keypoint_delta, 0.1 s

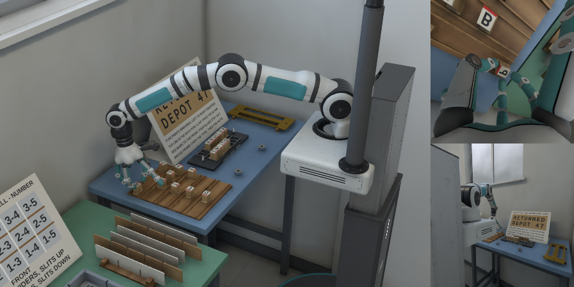R -285 1168 1692, 18 98 -10, -78 8 -61, 34, tips 0 -25 147, 113 -36 129, 15 20 147, -14 20 146, -113 -36 129. Base. Camera 1220, 0 51 86, 100 1 0

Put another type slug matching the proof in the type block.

R500508500t500500499i500500500m499501501r500500500l499499499 B500500500
